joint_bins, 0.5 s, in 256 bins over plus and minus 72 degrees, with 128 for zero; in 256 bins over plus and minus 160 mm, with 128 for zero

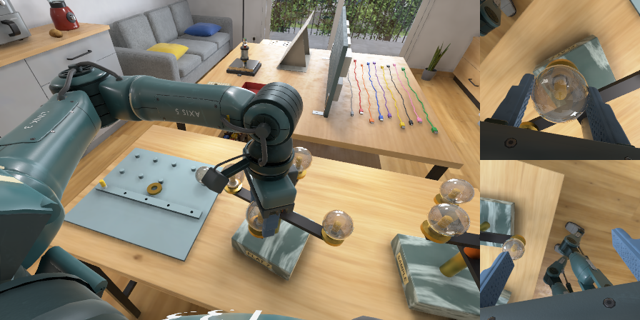R joints 160 85 -133 109 -76 114 -103, 330 -440 371, -1 -1 -100, -78 -62 1, 110. L joints 85 41 -82 126 -90 96 -142, 341 120 221, -1 0 -100, 73 68 0, 57. Torso joints 444. Base. Head 28 42. Camera 103 39 579, 66 35 -67, 47 -88 0

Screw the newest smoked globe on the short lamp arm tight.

128 128 128 128 128 128 128 255 127 128 129 128 128 128 160 167 128 128 128 128 128 128
